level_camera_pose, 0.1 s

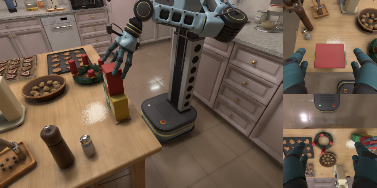R -187 84 836, 0 100 0, 44 0 -90, 112, tips 19 -66 131, 19 66 131, -19 66 131, -19 -66 131. L -113 283 544, -53 80 -26, -43 0 90, 112, tips 19 63 131, 19 -65 131, -19 -64 131, -19 64 131. Camera 510, -2 61 79, 100 3 0
R453521459500600500544500410112t500500500i500500500m500500500r500500500 L472571386447580474457500590112t500500500i500500500m500500500r500500500

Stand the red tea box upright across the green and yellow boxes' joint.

L475556388447581474457500590112t500503500i500498500m500498500r500502500
